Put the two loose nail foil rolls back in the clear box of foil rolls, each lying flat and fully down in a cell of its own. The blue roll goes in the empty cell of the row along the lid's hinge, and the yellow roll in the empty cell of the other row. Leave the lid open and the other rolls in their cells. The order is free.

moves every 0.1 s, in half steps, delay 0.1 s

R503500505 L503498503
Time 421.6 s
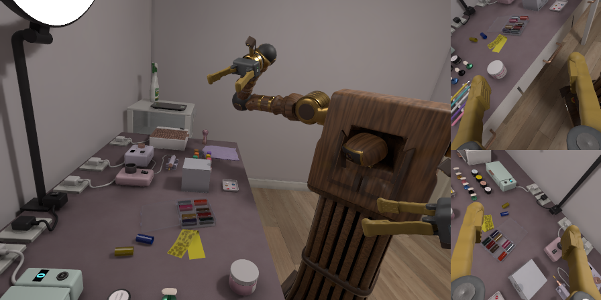C519 R496516437437545436427494568100e525539532 L574561350434544561568500573100e671488330

R496504493500498500500
R482514474502494499500
R466532451505488497500e489448495
R450550432505484495496
R443570422508480494500
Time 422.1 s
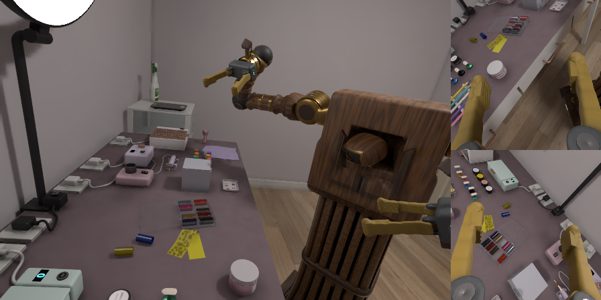C519 R492520431441547435424494564096e525535532 L574561350434544561568500573100e671488330

R439584419508478494492
R437594420508476494500
R438600423508476494492
R442604426508478494500
R445608429508478494493
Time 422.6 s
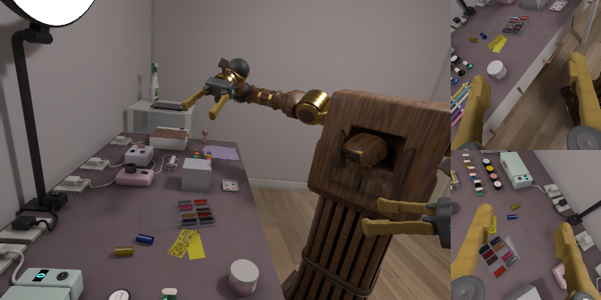C519 R478540413455555429414494550077e521527528 L574561350434544561568500573100e671488330

R446610431508478494500
R448612434508476494492
R451614437508476494500e450446389
R453616437508476494492e448462378
R459618439508478494500
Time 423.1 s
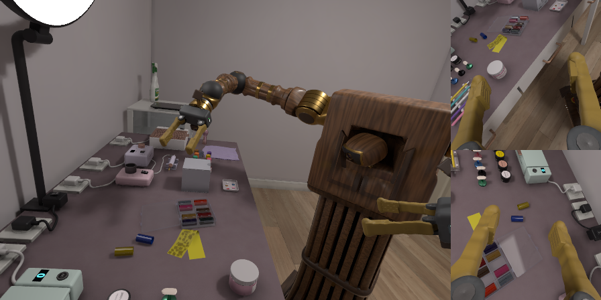C519 R468561400469560427407496537058e514518515 L574561350434544561568500573100e671488330

R461618439508478494500
R463620440507478496500
R464622440507478496500
R470620444507478496500
R479614449505480495500
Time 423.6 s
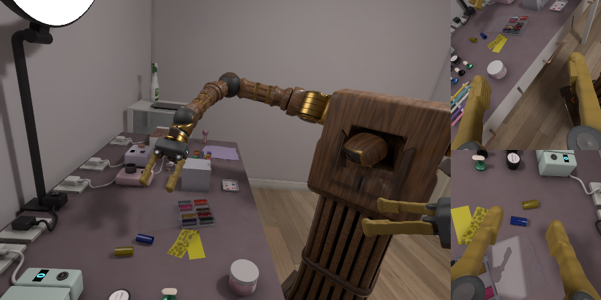C519 R459587387484566427402498520057e506523494 L574561350434544561568500573100e671488330

R488600459504486495500
R496580470
R501554482
R503528490
hold
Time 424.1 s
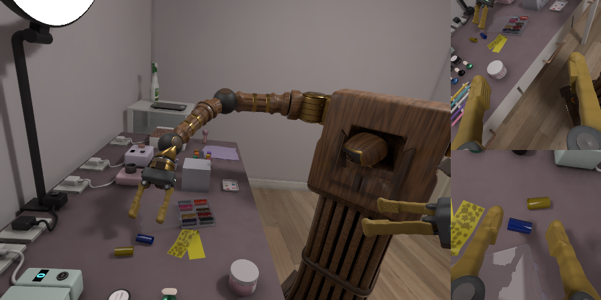C519 R457601382489567427401501515057e505534484 L574561350434544561568500573100e671488330

R504500501
hold
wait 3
R505494504
R505492504
hold
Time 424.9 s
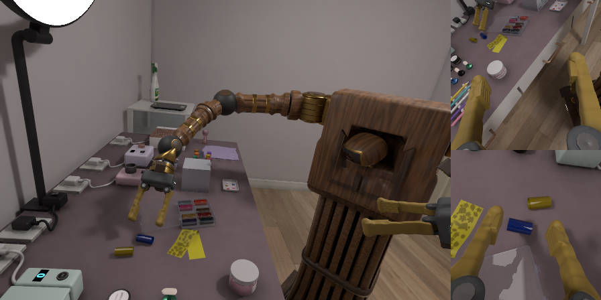C519 R457601381489567427401500516057e505535483 L574561350434544561568500573100e671488330

hold
hold
R503498503501500502495
R505510497
R505522489501498502494
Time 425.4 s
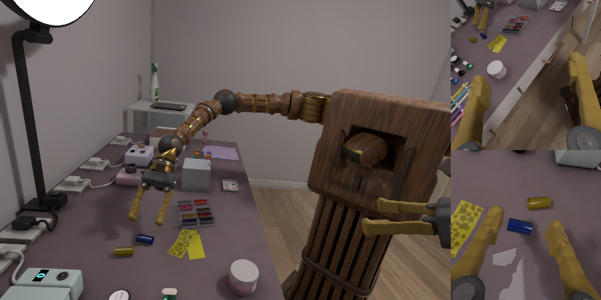C519 R457601381488567427401500516052e505534483 L574561350434544561568500573100e671488330

R504532485
R502534484
R505532489
R506526493
R505518497
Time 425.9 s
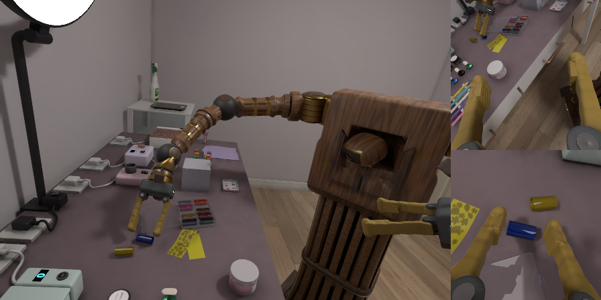C519 R457608378489568427401500515050e505539479 L574561350434544561568500573100e671488330

R504512501
hold
hold
hold
R505496504500500500487
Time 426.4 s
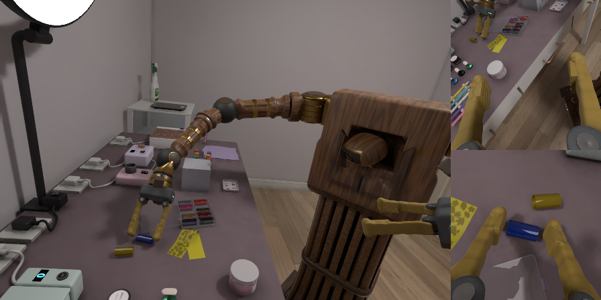C519 R457610378489568427401500515050e505541478 L574561350434544561568500573100e671488330

hold
hold
hold
hold
R503496503502500501497
hold
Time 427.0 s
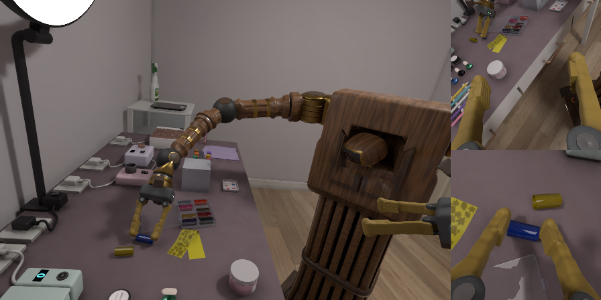C519 R457610378489568427401500515039e505541478 L574561350434544561568500573100e671488330

hold
hold
R510476509499498502500
R516456517501492502500
R527436537502484501500
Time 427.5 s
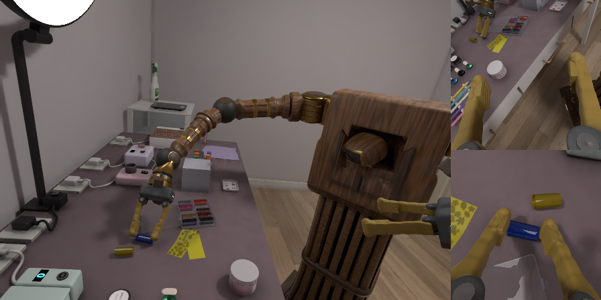C519 R458609378489568427401500514039e505539479 L574561350434544561568500573100e671488330

R542430557504476501500
R555440579504470499500
R568454593506466500500
R574470601506462500500
R575484604506462500500
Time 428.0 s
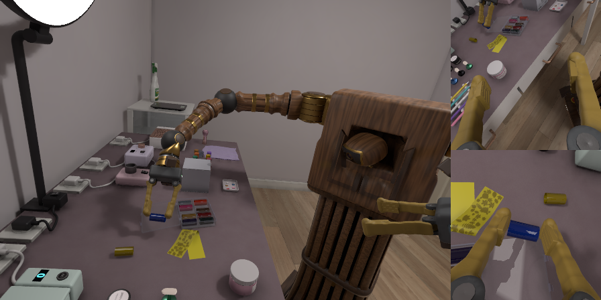C519 R466598391501570429400499497039e506533496 L574561350434544562569500573100e671488330

R572500601506464500500
R566514591504468499500
R553524573504472499500
R538528552502478499500
R523522531
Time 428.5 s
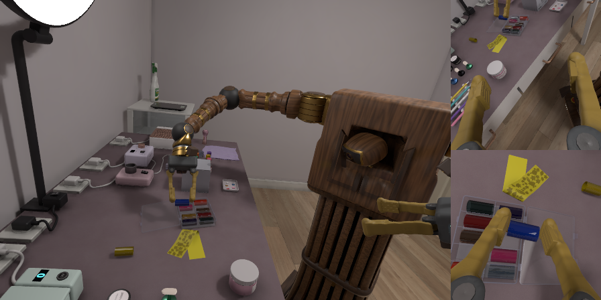C519 R479599408516572433403499475039e510534509 L574561350434544561569500573100e671488330

hold
R506504508
hold
hold
R503498503
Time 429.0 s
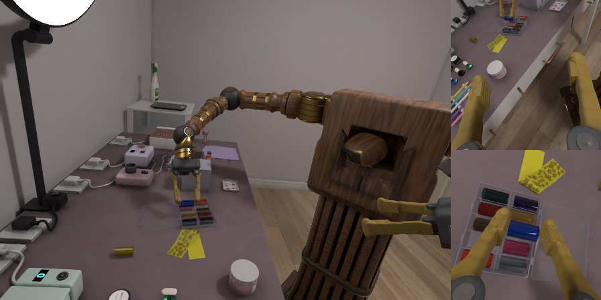C519 R480602411520572434404500471039e510535509 L574561350434544561568500573100e671488330

R505502504502498501500
R507508504502496501500
R508516502
R506520502502496501500
R506520502
R503516503
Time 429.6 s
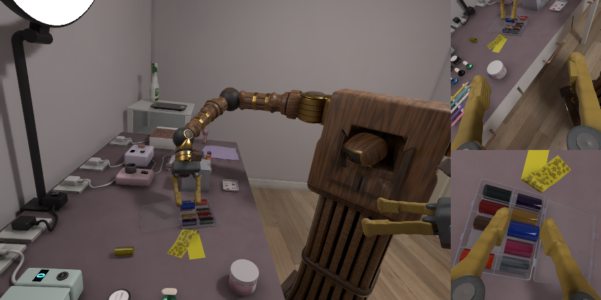C519 R481605411521573435405500469039e510535508 L574561350434544561568500573100e671488330

R503514503
hold
R503506503500500500507
hold
hold
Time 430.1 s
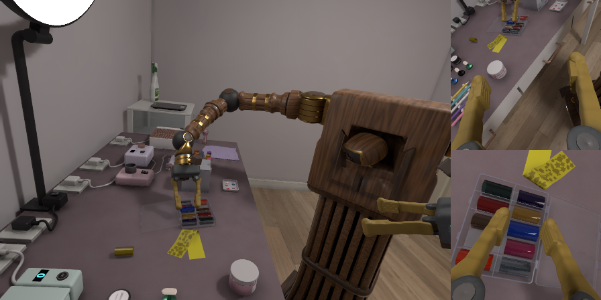C519 R481607411521573435405500469046e510536508 L574561350434544561568500573100e671488330

hold
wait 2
R502488501
R499478498500504500500
R494466492499516502500
R490462485498530501500
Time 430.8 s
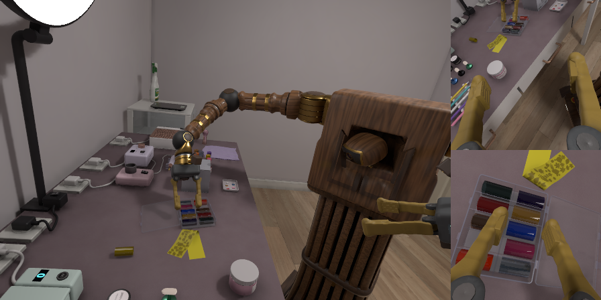C519 R481605410521573435405500470046e510535508 L574561350434544561568500573100e671488330

R484460475495542503500
R480464468495548503500
R475468462495550505500
R474474460495550505500
R474478458495550503500
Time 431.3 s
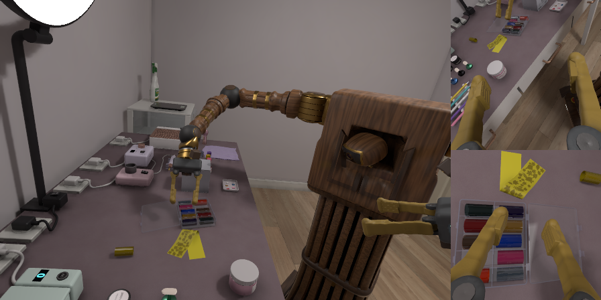C519 R477599405500572431400498498046e510531509 L574561350434544561568500573100e671488330

R477482456493550502500
R475484456493550502500
R475488456493550502497
R471490455495550503500
R471494455495550505500
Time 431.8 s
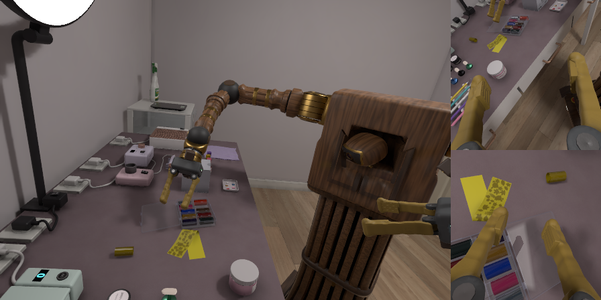C519 R471596396475569432405496531043e507527501 L574561350434544561568500573100e671488330

R471494455493552504500
R471496455493552504500
R468496456493552504500
R468498456493552504500
R470500457493552504500
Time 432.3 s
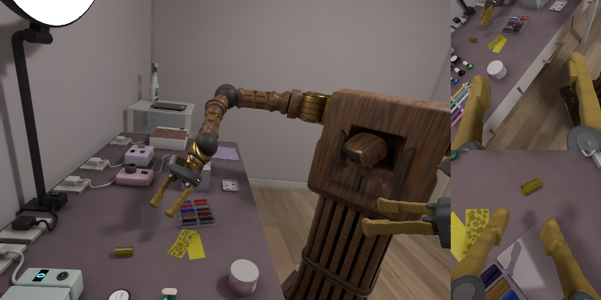C519 R464596386452566443421496561043e505532489 L574561350434544561568500573100e671488330

R472502459495550505500
R474506460495550505500
R474506460495550505500
R474510460495550505500
R474510460495550503500
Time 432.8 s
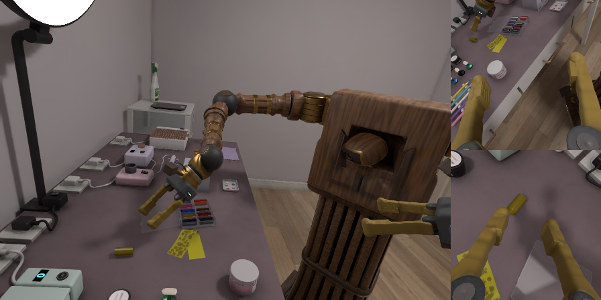C519 R457597376432563462450497587043e505536471 L574561350434544561568500573100e671488330

R477514463495548503500
R481514470495544503500
R487514478495536503500
R492512485497526503500
R498508493499516502500
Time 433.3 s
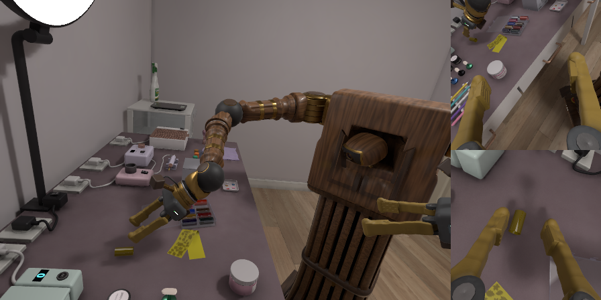C519 R453600370423561480475500597043e509540453 L574561350434544561568500573100e671488330

R501502498
hold
hold
hold
R499512504500500500494
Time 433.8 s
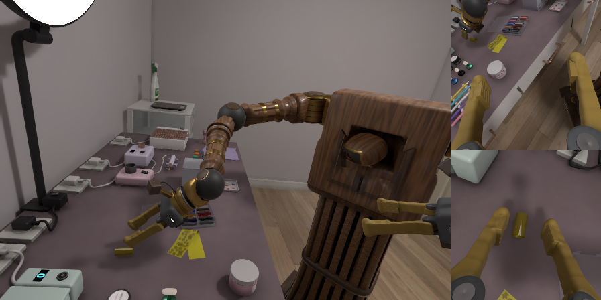C519 R452601369422560484480499598043e510541450 L574561350434544561568500573100e671488330

R495528503498500499489
R493540502
R494544500
R496538501
R499532502
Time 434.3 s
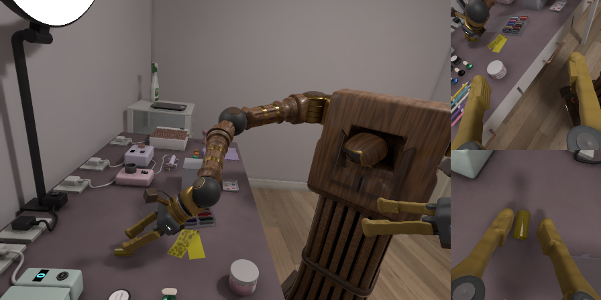C519 R450609369422561484480500598032e512544448 L574561350434544561568500573100e671488330

R501522504
R503514505
hold
hold
hold
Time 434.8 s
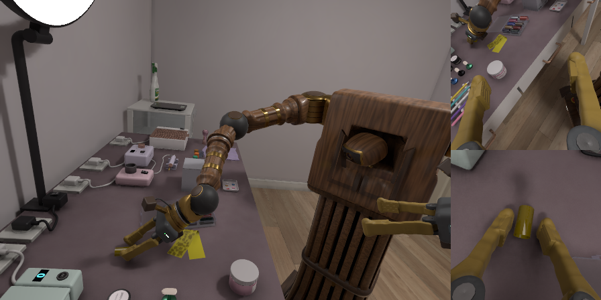C519 R450612369422560484480500598032e513546447 L574561350434544561568500573100e671488330

R505498504500500500487
hold
hold
hold
hold
R505496505500500500497
